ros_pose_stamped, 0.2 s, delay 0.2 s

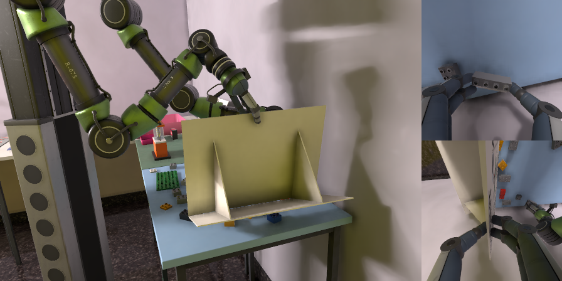R 558 -63 336, 44 22 -87, -45 89 0, 0, tips 0 -11 144, 12 6 146, -12 3 144. L 651 285 56, 14 0 -99, -5 100 -1, 55, tips 0 36 144, 12 -38 147, -12 -34 147. Base. Camera 569 -863 492, -16 95 -26, 99 15 -6
right_pose: {position: {x: 0.5582, y: -0.0629, z: 0.3363}, orientation: {x: -0.225, y: 0.940, z: 0.060, w: 0.249}}
right_gripper: {position: 0.0000}
right_thumb: {thumb_x: 0.0000, thumb_y: -0.0107, thumb_z: 0.1443}
right_index: {index_x: 0.0115, index_y: 0.0065, index_z: 0.1460}
right_middle: {middle_x: -0.0115, middle_y: 0.0028, middle_z: 0.1439}
left_pose: {position: {x: 0.6508, y: 0.2852, z: 0.0557}, orientation: {x: -0.026, y: 0.997, z: -0.001, w: 0.069}}
left_gripper: {position: 0.0547}
left_thumb: {thumb_x: 0.0000, thumb_y: 0.0362, thumb_z: 0.1444}
left_index: {index_x: 0.0115, index_y: -0.0375, index_z: 0.1466}
left_middle: {middle_x: -0.0115, middle_y: -0.0337, middle_z: 0.1465}
base: {forward: 0.0000, left: 0.0000, turn_left: 0.000}

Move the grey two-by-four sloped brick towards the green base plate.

right_pose: {position: {x: 0.5578, y: -0.0628, z: 0.3371}, orientation: {x: -0.225, y: 0.940, z: 0.059, w: 0.249}}
right_thumb: {thumb_x: 0.0000, thumb_y: 0.0010, thumb_z: 0.1393}
right_index: {index_x: 0.0115, index_y: -0.0015, index_z: 0.1424}
right_middle: {middle_x: -0.0115, middle_y: -0.0056, middle_z: 0.1397}
left_pose: {position: {x: 0.5420, y: 0.3301, z: 0.0698}, orientation: {x: -0.115, y: 0.992, z: -0.001, w: 0.058}}
left_gripper: {position: 0.0399}
left_thumb: {thumb_x: 0.0000, thumb_y: 0.0110, thumb_z: 0.1379}
left_index: {index_x: 0.0115, index_y: -0.0123, index_z: 0.1413}
left_middle: {middle_x: -0.0115, middle_y: -0.0159, middle_z: 0.1428}
